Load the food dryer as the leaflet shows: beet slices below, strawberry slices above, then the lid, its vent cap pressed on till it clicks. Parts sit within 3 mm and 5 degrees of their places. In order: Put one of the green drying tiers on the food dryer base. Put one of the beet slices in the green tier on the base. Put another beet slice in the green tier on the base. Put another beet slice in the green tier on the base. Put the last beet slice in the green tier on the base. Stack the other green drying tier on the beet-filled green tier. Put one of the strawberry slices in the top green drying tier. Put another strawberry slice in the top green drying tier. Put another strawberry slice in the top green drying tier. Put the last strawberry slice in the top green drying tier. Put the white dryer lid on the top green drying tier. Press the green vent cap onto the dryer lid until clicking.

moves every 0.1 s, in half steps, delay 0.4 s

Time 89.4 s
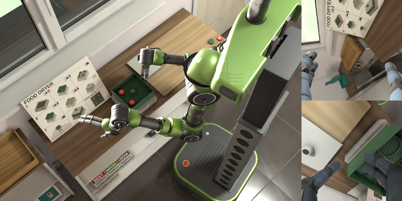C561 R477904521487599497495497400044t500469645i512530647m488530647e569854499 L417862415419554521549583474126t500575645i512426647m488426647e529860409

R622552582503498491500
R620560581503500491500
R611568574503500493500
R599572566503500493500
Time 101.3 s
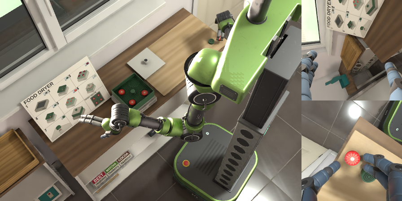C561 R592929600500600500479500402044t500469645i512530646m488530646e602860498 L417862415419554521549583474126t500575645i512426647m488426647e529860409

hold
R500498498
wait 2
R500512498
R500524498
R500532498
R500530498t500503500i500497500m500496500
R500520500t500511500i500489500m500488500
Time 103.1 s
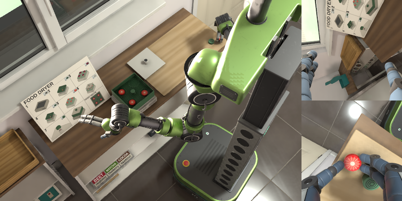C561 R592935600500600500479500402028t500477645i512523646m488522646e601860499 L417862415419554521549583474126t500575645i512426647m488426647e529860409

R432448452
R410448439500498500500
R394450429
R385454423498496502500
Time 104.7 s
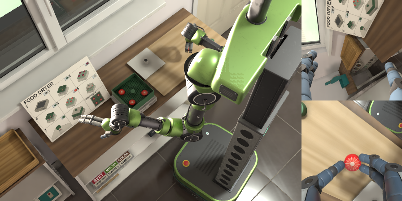C561 R538912564500600501484501401026t500478645i512522646m488521646e605860494 L417862415419554521549583474126t500575645i512426647m488426647e529860409

R373478414498496500500
R373478414498494502500
R374480416
R374480416498496502500
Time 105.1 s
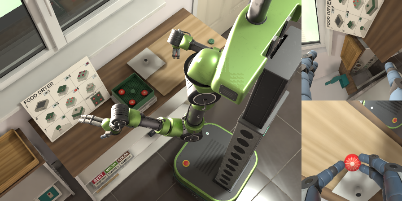C561 R519908551500600500487501401026t500478645i512521646m488521646e597860499 L417862415419554521549583474126t500575645i512426647m488426647e529860409

R374484416498496500500
R373484414500496500500
R373488414500496500500
R376490416
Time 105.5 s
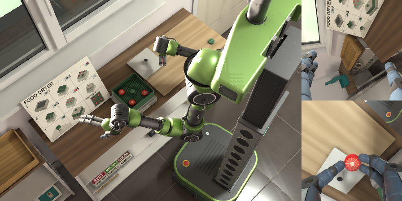C561 R499905538500600500489500401025t500478645i512521646m488521646e583858501 L417862415419554521549583474126t500575645i512426647m488426647e529860409

R380496419498496502500
R389502424
R410508439
R432512454
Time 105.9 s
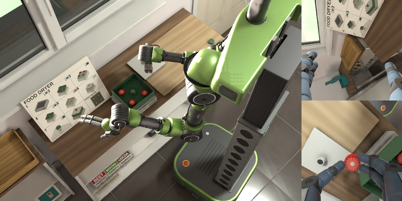C561 R479904524500600501491501400025t500479645i512521646m488521646e566853500 L417862415419554521549583474126t500575645i512426647m488426647e529860409

R461508472
R481504485
hold
hold
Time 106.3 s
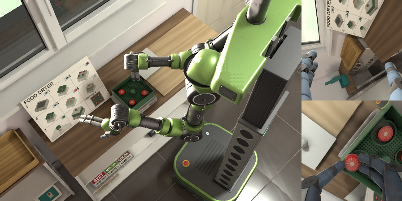C561 R462904513500600500493500400025t500479645i512521646m488521646e549844497 L417862415419554521549583474126t500575645i512426647m488426647e529860409

hold
hold
R502512502500498500500
R504526501
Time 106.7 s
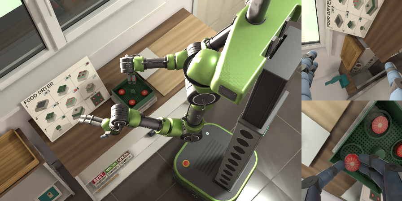C561 R458905510500600500493500400025t500479645i512521646m488521646e543840495 L417862415419554521549583474126t500575645i512426647m488426647e529860409

R504540501
R504546499
R502540500
R502528500
hold
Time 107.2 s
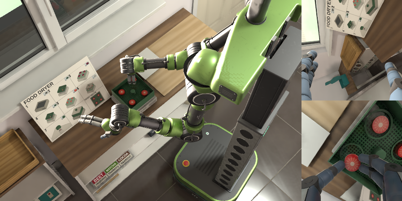C561 R458907510500600500493500400025t500479645i512521646m488521646e543839495 L417862415419554521549583474126t500575645i512426647m488426647e529860409

Rm500498500
Rt500501500i500499500m500499500
Rt500499500i500501500m500501500
Rt500498500i500502500m500502500
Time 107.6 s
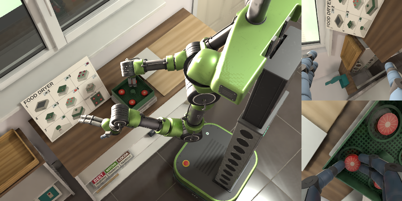C561 R458913510500600500494500400025t500479645i512521646m488521646e542838495 L417862415419554521549583474126t500575645i512426647m488426647e529860409

Rt500496500i500504500m500504500
hold
hold
Rt500498500m500502500
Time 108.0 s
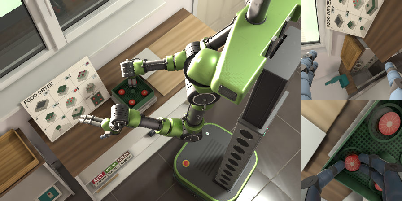C561 R458914510500600500494500400026t500478645i512521646m488521646e542838495 L417862415419554521549583474126t500575645i512426647m488426647e529860409

Ri500501500
hold
hold
R504496501i500501500
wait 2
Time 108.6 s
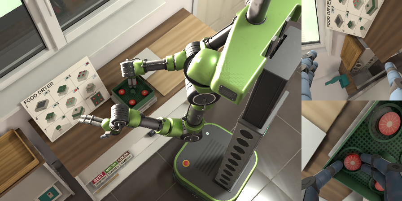C561 R458914510500600500494500400036t500473645i512526646m488526646e542838495 L417862415419554521549583474126t500575645i512426647m488426647e529860409

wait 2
R504480499
R505462505
R512442526
R525434555
R538448589
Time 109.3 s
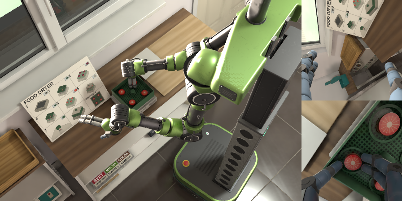C561 R458914510500600500494500400036t500473645i512526646m488526646e542838495 L417862415419554521549583474126t500575645i512426647m488426647e529860409

R548470616500498500500
R553498631
R554518637
R553540635502498500500
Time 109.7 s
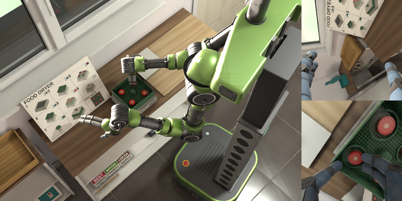C561 R459907513499600500494500400036t500473645i512526646m488526646e545841496 L417862415419554521549583474126t500575645i512426647m488426647e529860409

R552556630502498500500
R548572614
R541580597500498500500
R531578570
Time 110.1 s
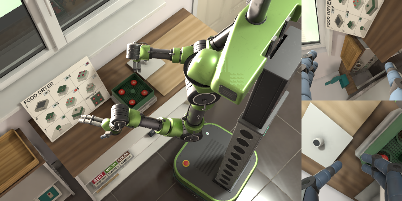C561 R466905532500600499494499400036t500473645i512526646m488526646e551845503 L417862415419554521549583474126t500575645i512426647m488426647e529860409

R521566545
R512544522
hold
hold
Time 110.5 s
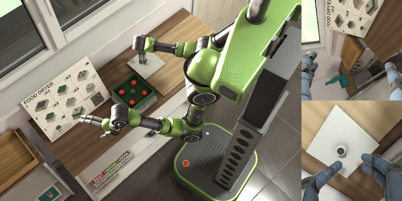C561 R473915551500600500495500400036t500473645i512526646m488526646e555846510 L417862415419554521549583474126t500575645i512426647m488426647e529860409

hold
hold
R502508502
R502518502
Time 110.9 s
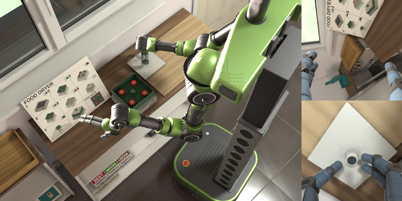C561 R476923556500600499496499400036t500473645i512526646m488526646e554846513 L417862415419554521549583474126t500575645i512426647m488426647e529860409

R500528502
R500534502
R502532500
R502524500t500503500i500496500m500496500
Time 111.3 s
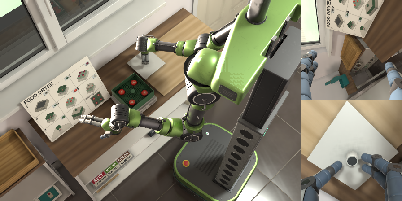C561 R476924556500600500496500400036t500473645i512526646m488526646e554846513 L417862415419554521549583474126t500575645i512426647m488426647e529860409

R502514500t500511500i500489500m500488500
R502508500t500511500i500489500
Rt500502500i500499500m500499500
Rt500502499i500499499m500498499
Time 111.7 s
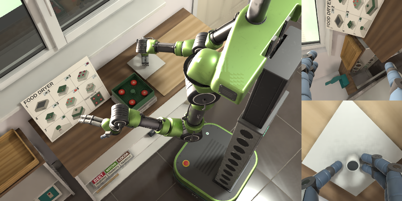C561 R475929557500600500496500400036t500473645i512526646m488526646e552844514 L417862415419554521549583474126t500575645i512426647m488426647e529860409

Rt500508496i500494497m500493497
hold
hold
R504496499t500508498i500494499m500492498
R504486499
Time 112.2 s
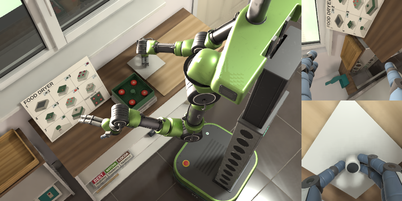C561 R475931557500600500496500400023t500480645i512520646m488520647e551843514 L417862415419554521549583474126t500575645i512426647m488426647e529860409

R504470499
R502448500i500493498
R502428500
R499406494t500509497
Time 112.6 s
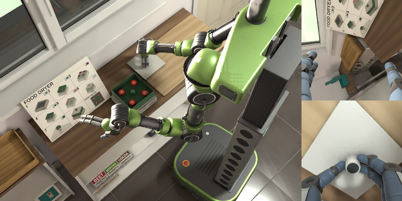C561 R475931557500600500496500400020t500481644i512518646m488518646e551843514 L417862415419554521549583474126t500575645i512426647m488426647e529860409

R498390486t500511496i500492497m500491497
R491382465t500512495i500491497m500490496
R485384442500500500500t500513495i500490497m500489496
R477402415m500488496
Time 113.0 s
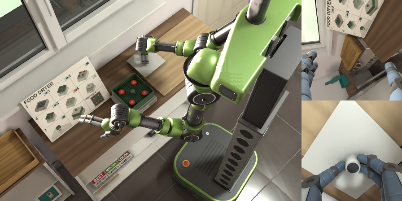C561 R475923557500600500496500400020t500481645i512518646m488518646e554845513 L417862415419554521549583474126t500575645i512426647m488426647e529860409

R472420395i500489496
R467446378
R463466368500502500500
R463482364
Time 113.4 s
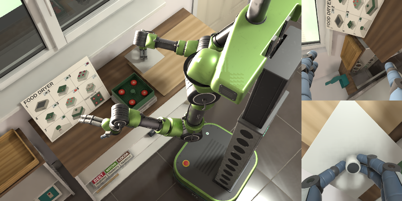C561 R474906551500600500496500400019t500482644i512518646m488518646e557847510 L417862415419554521549583474126t500575645i512426647m488426647e529860409

R463496364
R463504364
R461508364
R464512370
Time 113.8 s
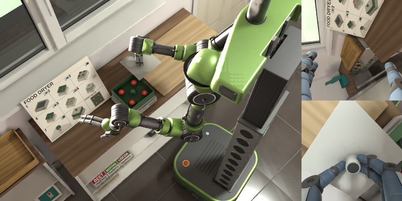C561 R468898533500600500495500400019t500482644i512518646m488518646e554847504 L417862415419554521549583474126t500575645i512426647m488426647e529860409

R467510380
R475508401
R482504424
R489500453
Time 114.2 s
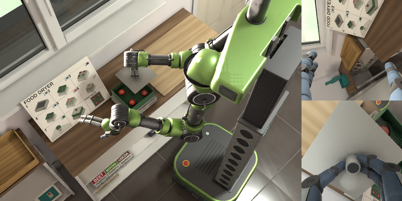C561 R462899511500600501495501400019t500482644i512518646m488518646e549844497 L417862415419554521549583474126t500575645i512426647m488426647e529860409

hold
hold
hold
hold
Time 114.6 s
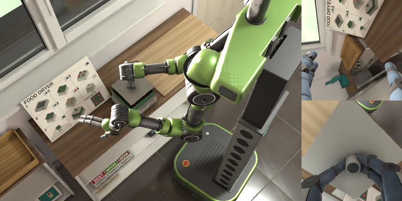C561 R458900496500600501495501400019t500482644i512518646m488518646e543839490 L417862415419554521549583474126t500575645i512426647m488426647e529860409

R504508501496502501500
R504520501494502499500
R504526501
R504526501
R502520502498500500500
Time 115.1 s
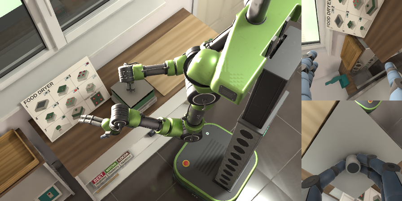C561 R457900494500600500495500400019t500482644i512518646m488518646e542838489 L417862415419554521549583474126t500575645i512426647m488426647e529860409

R502514502
R502508500
Rt500509497i500492497m500491497
Rt500503499i500497499m500497499
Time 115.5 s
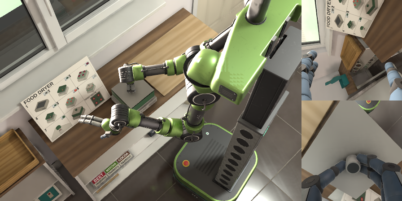C561 R457904494500600498494498400019t500482644i512518646m488518646e542838489 L417862415419554521549583474126t500575645i512426647m488426647e529860409

R504498499t500499500i500501500m500501500
Rt500498500i500502500m500502500
Rt500497500i500503500m500503500
Rt500496500i500504500m500504500
Rt500495500i500505500m500506500
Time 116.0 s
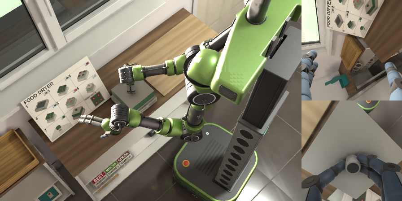C561 R457906494500600497494497400022t500480645i512519646m488519646e541838489 L417862415419554521549583474126t500575645i512426647m488426647e529860409

Rm500504500
Rt500497501
R502496502i500502500
R502482502
R507462505t500496500i500505500m500505500
R525440516t500495500i500506500m500506500
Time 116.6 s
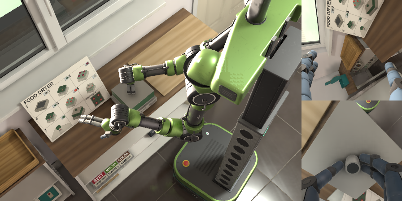C561 R458906494500600497494497400033t500475645i512524646m488525646e542838489 L417862415419554521549583474126t500575645i512426647m488426647e529860409

R546430533t500495500
R574438557
R597458576
R613482588
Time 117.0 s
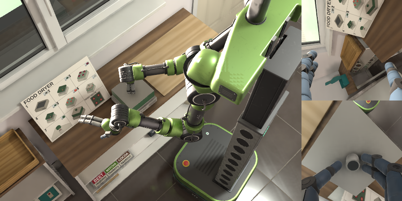C561 R458903495500600497494497400039t500472646i512527646m488527647e542838489 L417862415419554521549583474126t500575645i512426647m488426647e529860409

R619500591
R620514593502500500500
R620522593
R618530593
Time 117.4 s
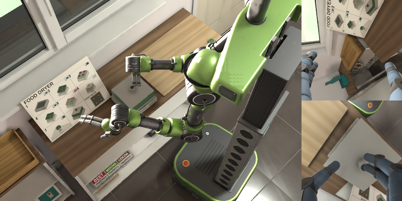C561 R468894503500600497494497400046t500468646i512531646m488531647e551845493 L417862415419554521549583474126t500575645i512426647m488426647e529860409

R617534591
R615538591502498500500
R617540589
R617542589
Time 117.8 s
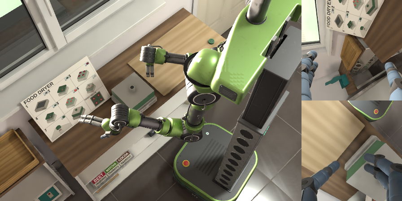C561 R486896518500600497494497400046t500468646i512531646m488531647e568854498 L417862415419554521549583474126t500575645i512426647m488426647e529860409

R617542587
R615544588
R613544588502500500500
R613544588
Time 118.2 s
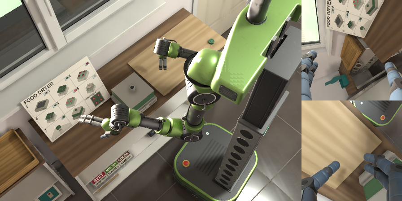C561 R503902532500600498495498400046t500468646i512531646m488531647e585858500 L417862415419554521549583474126t500575645i512426647m488426647e529860409

R613544588504500499500
R615546588
R615546589
R615544589
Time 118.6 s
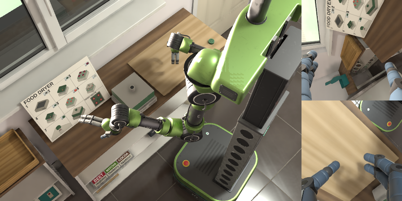C561 R520909546500600498495498400046t500468646i512531646m488531647e598860498 L417862415419554521549583474126t500575645i512426647m488426647e529860409

R615544588
R613542588
R615542588
R615538589
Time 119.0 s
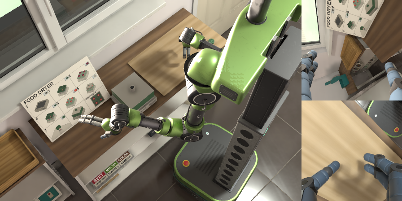C561 R538916560500600498495498400046t500468646i512531646m488531647e607860494 L417862415419554521549583474126t500575645i512426647m488426647e529860409

R615536589504498499500
R613530588
R606524583
R590516571
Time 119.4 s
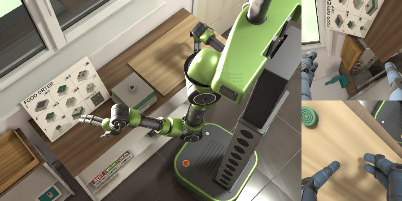C561 R555923574500600498495498400046t500468646i512531646m488531647e608860490 L417862415419554521549583474126t500575645i512426647m488426647e529860409

R569508556
R544504534
hold
R509498507
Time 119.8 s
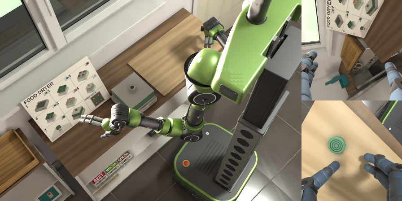C561 R571928587500600499496499400046t500468646i512531646m488531647e605860491 L417862415419554521549583474126t500575645i512426647m488426647e529860409

R504498501
hold
hold
hold
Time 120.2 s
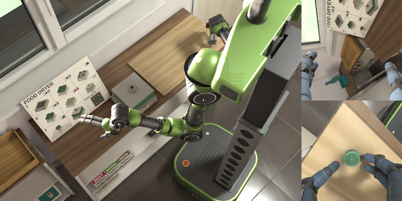C561 R578929593500600500496500400046t500468646i512531646m488531647e603860494 L417862415419554521549583474126t500575645i512426647m488426647e529860409

hold
R500500498
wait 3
R500514500
R500526500
R500534500
R502534498t500504500i500496500m500496500
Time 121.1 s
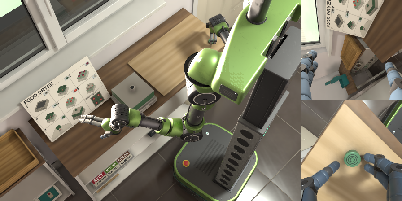C561 R578929593500600500496500400046t500468646i512531646m488531647e603860494 L417862415419554521549583474126t500575645i512426647m488426647e529860409

R502524498t500512500i500489500m500488500
R502516498t500512500i500489500m500488500
Rt500511500i500489500m500488500
Rt500505498i500497499m500497499
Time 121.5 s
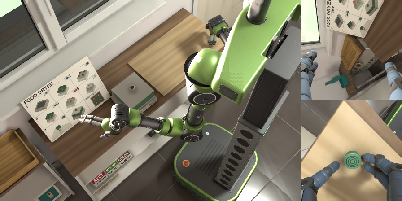C561 R578932593500600500496500400046t500468646i512531646m488531647e603860495 L417862415419554521549583474126t500575645i512426647m488426647e529860409

Rt500516493i500489496m500488495
Rt500527487i500481492m500480492
Rt500527487i500479492m500478492
R502500500t500527488i500477492m500476492
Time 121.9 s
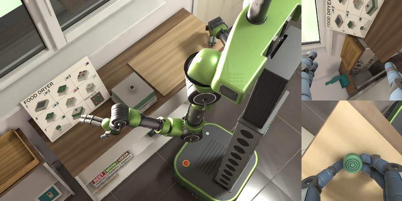C561 R578934593500600500496500400031t500476646i512524647m488524647e602860495 L417862415419554521549583474126t500575645i512426647m488426647e529860409

R500488498t500526488m500476491
R495472495
R481458483
R465448469
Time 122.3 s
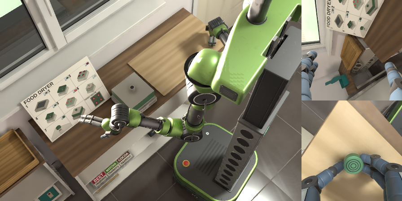C561 R578935593500600500496500400027t500479644i512524646m488523646e602860495 L417862415419554521549583474126t500575645i512426647m488426647e529860409

R442444450
R421442435
R407446423498500500500
R396448417
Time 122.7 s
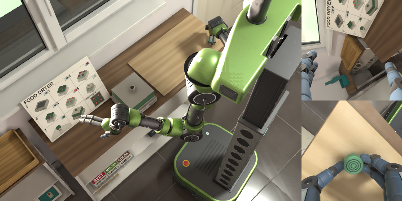C561 R577932593500600500496500400027t500479644i512524646m488523646e603860494 L417862415419554521549583474126t500575645i512426647m488426647e529860409

R391452412
R389454410
R389458408496500503500
R389460408
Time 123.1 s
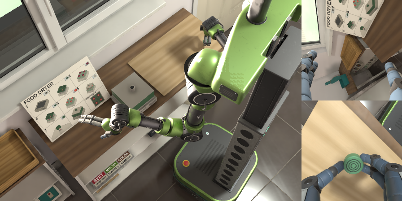C561 R567923584500600500496500400027t500479644i512524646m488523646e606860490 L417862415419554521549583474126t500575645i512426647m488426647e529860409

R389462408
R387464408496500501500
R386464406
R384466407t500525489i500476491
